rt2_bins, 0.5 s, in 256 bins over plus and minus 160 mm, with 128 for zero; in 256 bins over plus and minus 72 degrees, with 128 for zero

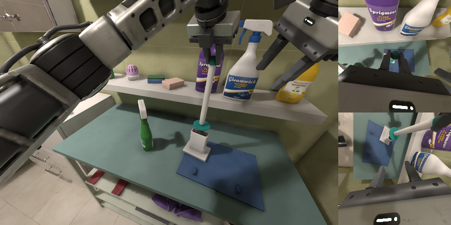R 428 -218 432, 42 8 -90, 88 19 43, 55. L 547 -114 442, 47 -32 -82, -56 -83 0, 21. Base. Camera 129 4 513, 84 4 -55, 5 -100 0

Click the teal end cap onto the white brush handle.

0 128 128 128 128 128 128 128 128 127 128 128 128 128 152 128 128 128
